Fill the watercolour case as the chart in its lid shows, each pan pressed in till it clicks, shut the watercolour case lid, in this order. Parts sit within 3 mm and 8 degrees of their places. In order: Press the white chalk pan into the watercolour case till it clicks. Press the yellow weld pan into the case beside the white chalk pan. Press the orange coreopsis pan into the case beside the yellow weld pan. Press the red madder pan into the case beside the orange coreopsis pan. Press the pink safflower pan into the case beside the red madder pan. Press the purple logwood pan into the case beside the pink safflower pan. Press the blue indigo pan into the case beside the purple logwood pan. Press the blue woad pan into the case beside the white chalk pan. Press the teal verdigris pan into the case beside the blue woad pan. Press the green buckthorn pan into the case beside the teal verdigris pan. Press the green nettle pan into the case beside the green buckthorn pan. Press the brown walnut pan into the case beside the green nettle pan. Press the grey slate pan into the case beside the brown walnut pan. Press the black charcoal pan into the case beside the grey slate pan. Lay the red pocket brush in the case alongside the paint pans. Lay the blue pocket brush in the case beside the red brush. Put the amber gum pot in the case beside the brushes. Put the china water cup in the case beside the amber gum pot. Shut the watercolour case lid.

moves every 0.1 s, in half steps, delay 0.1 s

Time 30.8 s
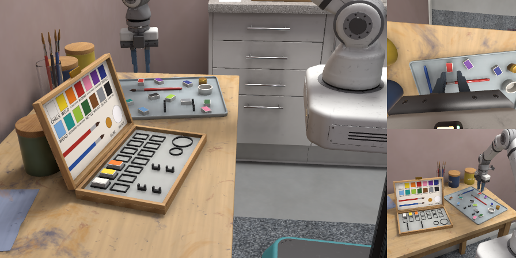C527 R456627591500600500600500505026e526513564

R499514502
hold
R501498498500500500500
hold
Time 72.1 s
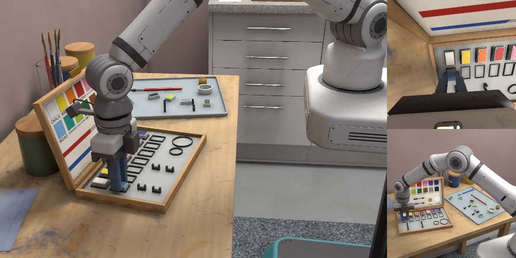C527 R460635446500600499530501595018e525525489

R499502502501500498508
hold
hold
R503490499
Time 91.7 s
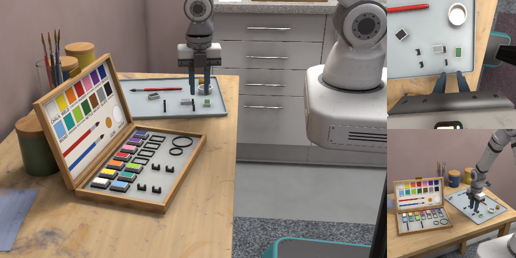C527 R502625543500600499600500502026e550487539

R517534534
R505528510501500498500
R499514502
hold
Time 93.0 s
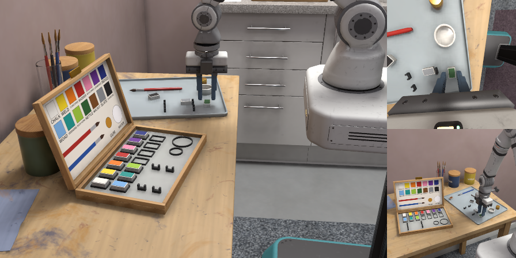C527 R506634552500600500600500495026e544491546

R500514500
hold
hold
hold
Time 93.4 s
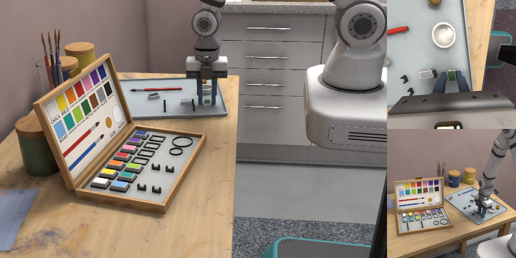C527 R506637552500600500600500495026e542493546

R500498500500500500474
hold
hold
hold
hold
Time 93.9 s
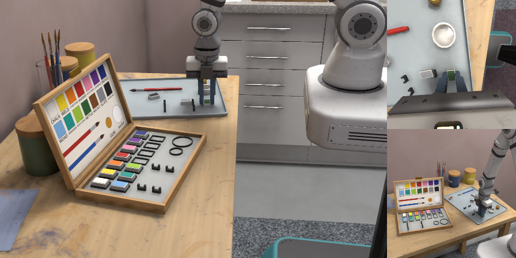C527 R506637552500600500600500495018e542493546

hold
R500490500
R500474500
R494456487500496500500
R484442464500488500500
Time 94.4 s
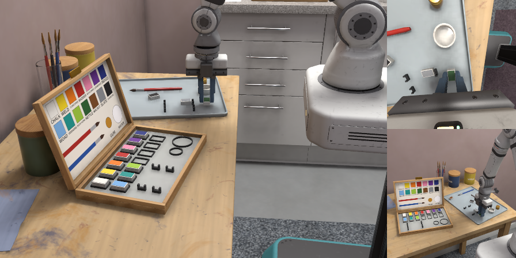C527 R506635552500600500600500495018e544492546

R469448433500474500500
R455468406500456500500
R445488388500442500500
R442498381500436500500
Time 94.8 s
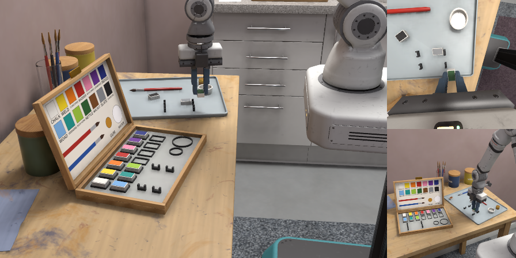C527 R500625539500600500599500515018e549488537

R442500381498436499500
R444500382498436499500
R444500382497436501500
R442502381497436501500
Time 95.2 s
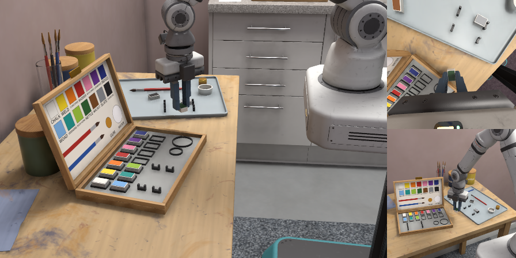C527 R487624514501600501582499558018e543492525

R441502383497438501500
R441502383500438500500
R447506389500446500500
R454514400499462502500
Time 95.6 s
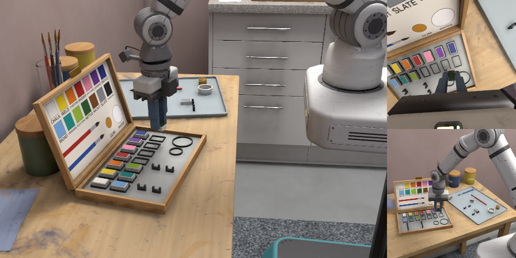C527 R475624489500600501547499588018e536500512

R464522428497480501500
R479530461
R492526486
R498512496
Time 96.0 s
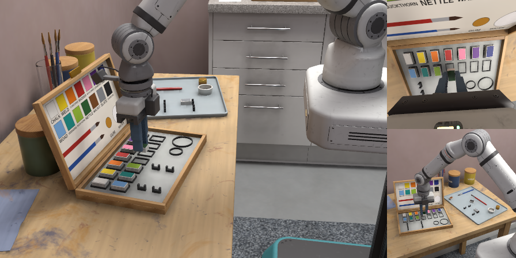C527 R468629473501600500529500596018e531509503

R500502500
hold
hold
R499512502
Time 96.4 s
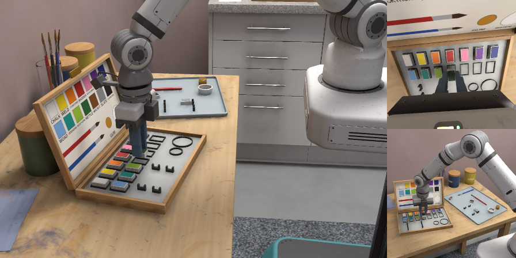C527 R467630472500600500530500595018e530510502

R499522502500498500500
R499522502
R500516500
R502518501
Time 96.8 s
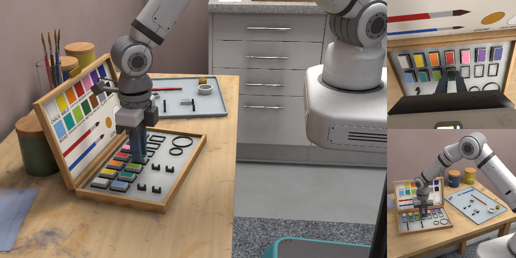C527 R467634472500600500529500596018e528512502

R500522500
R500532500
R500540500
R500542500
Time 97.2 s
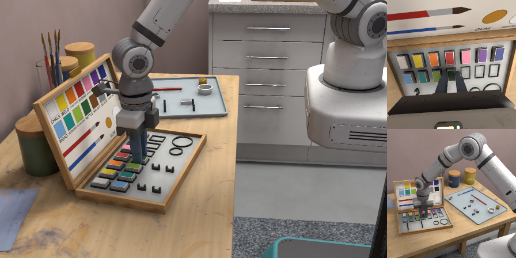C527 R467635472500600500529501596018e528513502

R500538500
R500522500
R500506500
R500502500
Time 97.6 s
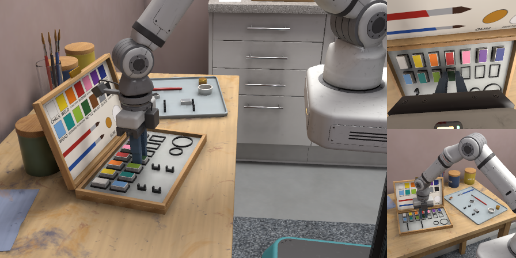C527 R467635472500600500529501596018e528513502

hold
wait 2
R500502500501500498510
R500502500501500498508
hold
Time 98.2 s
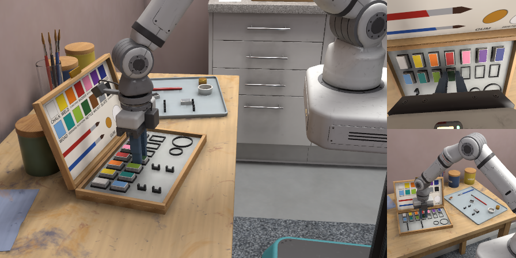C527 R467635472500600500529500596018e528512502

hold
R502496501
R502480501
R501464506500498500500
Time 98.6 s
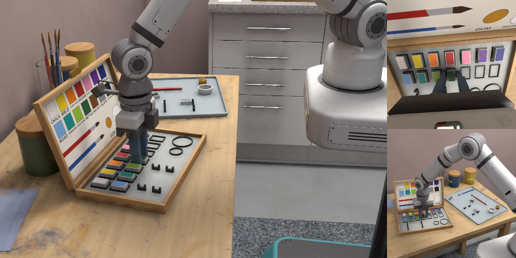C527 R467635472500600500529500596026e528513502

R509452534500488500500
R520450567500472500500
R526466587500452500500
R528484591500434500500
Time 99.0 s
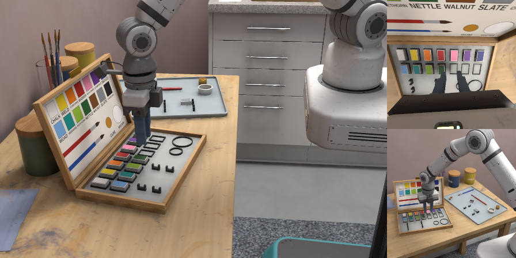C527 R469626479500600500519500598026e532505507

R530496592500426500500
R529498593500426500500
R526500594501426498500
R522500594501426498500
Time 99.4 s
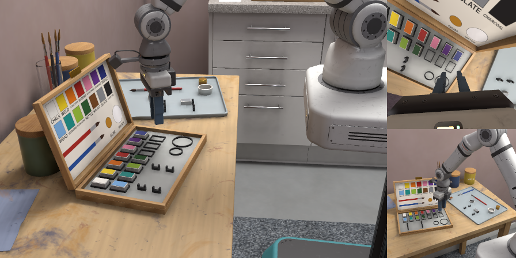C527 R476624502500600499463500593026e537498517

R512500595500426500500
R502500595500424500500
R480500589502424501500
R458500580502426501500
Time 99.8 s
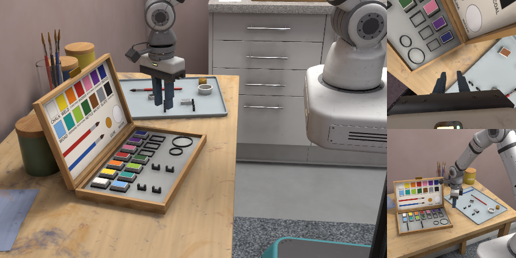C527 R478624520500600499424501565026e538495528

R435500563501426498500
R420500549501426498500
R408502534500424500500
R406504526502428501500
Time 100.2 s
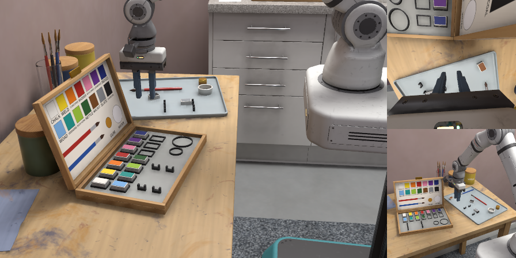C527 R463624535501600500400501509026e531501535

R404512522502442501500
R408520518499458502500
R438530513499476502500
R471534508
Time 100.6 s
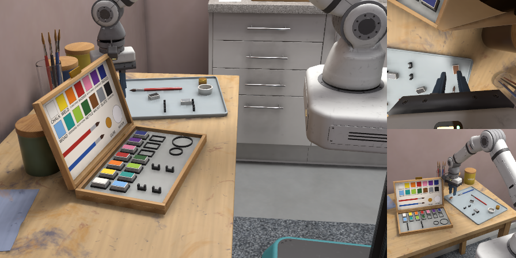C527 R443627539500600500405500470026e520513537

R492522502
hold
hold
hold
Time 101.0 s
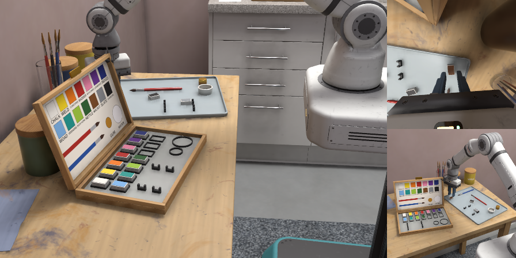C527 R441631540500600500405500469026e516518538

hold
R502502497
R504506493
R504512493
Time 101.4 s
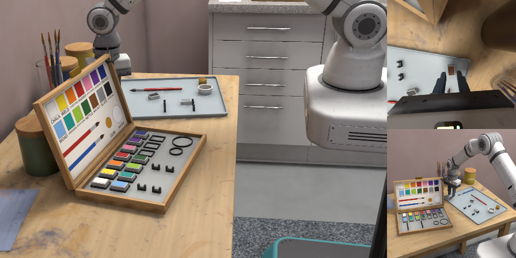C527 R441632539500600500405500469026e516518538

R503518495
R501522498
R501522498
R500514500
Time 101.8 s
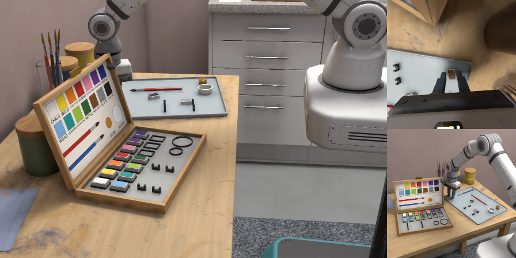C527 R442636538500600500405500469026e515519537

hold
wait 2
R501498498500500500474
hold
R500500500
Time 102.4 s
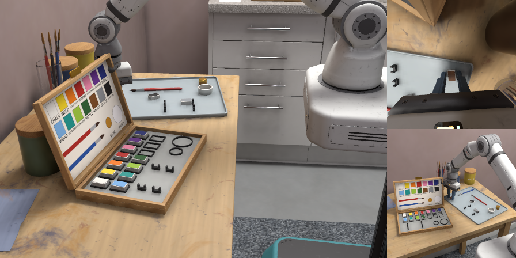C527 R442637538500600500405500469026e515520537

hold
hold
hold
R500490500
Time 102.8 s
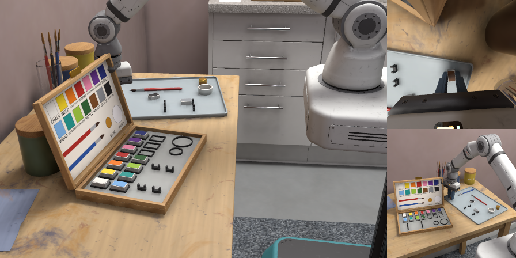C527 R442637538500600500405500469018e515520537

R500474500
R515456498500508500500
R542444493500522500500
R564448488500542500500
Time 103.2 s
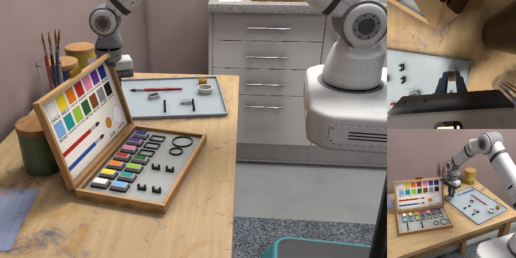C527 R444630538500600500404500473018e517517537

R577466487500560500500
R579486483501570498500
R579496479501572498500
R574498468500572500500
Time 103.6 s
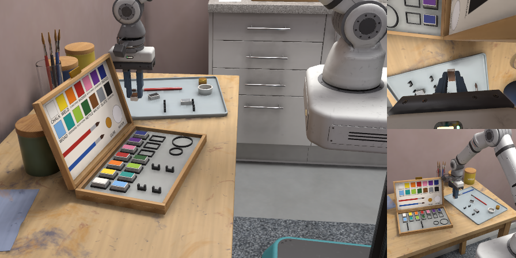C527 R460624535500600500402500517018e528504536

R564498455500572500500
R549500441498572499500
R534500430498574499500
R520500423500574500500
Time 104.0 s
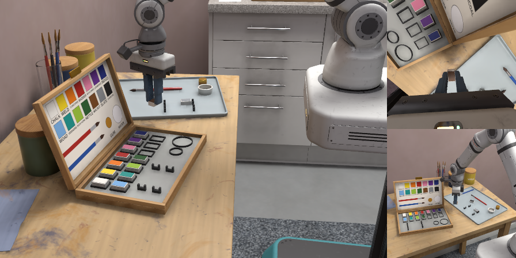C527 R472624524500600500424500565018e535498531

R508500420500574500500
R498500421500574500500
R490500421500574500500
R489500420500572500500
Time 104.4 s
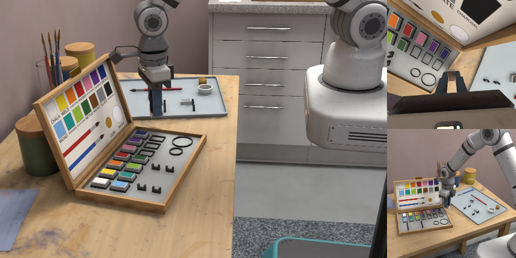C527 R474624509500600501463499593018e536498522

R490502418498572499500
R488504417499566502500
R487512414499554502500
R489522427499536502500
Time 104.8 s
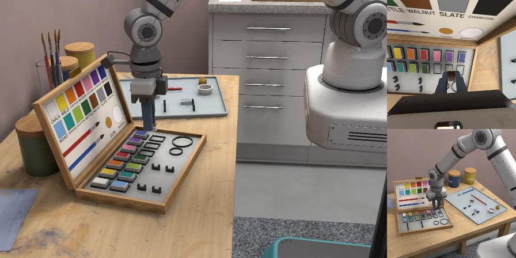C527 R471625492500600501513499599018e534501513

R493530455
R497526482498504499500
hold
hold
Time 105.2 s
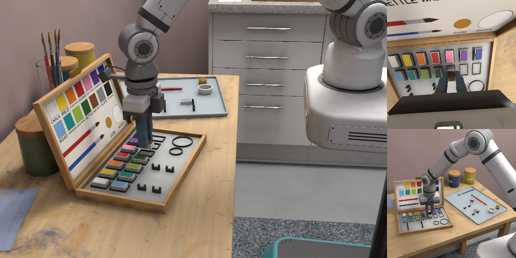C527 R470630481501600500529500596018e531507507

hold
R500500500
R498506499
R497516501
R499522502
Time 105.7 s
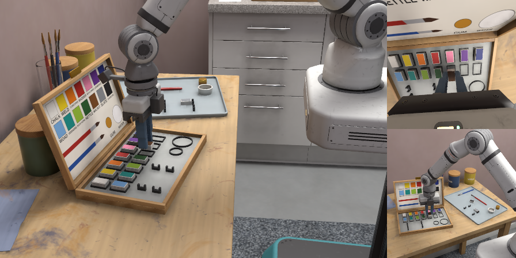C527 R470631481501600500529500596018e531507507

R499518502
R500516500
R500520500
R500528500
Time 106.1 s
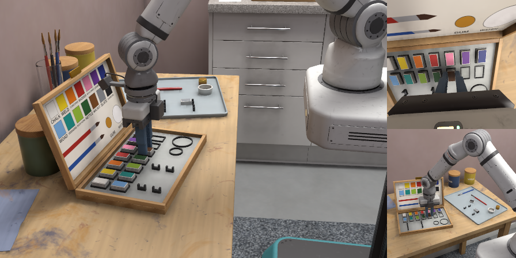C527 R469634481500600500529500596018e529509506

R500538500
R502542501
hold
R500530500
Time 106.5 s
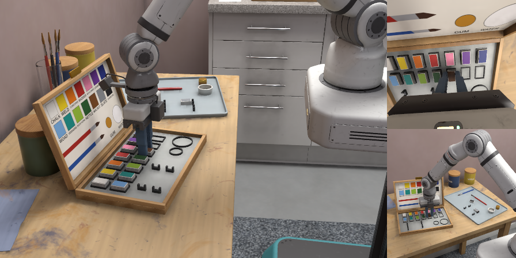C527 R469635481500600500529501596018e528510506

R500512500
R500502500
hold
hold
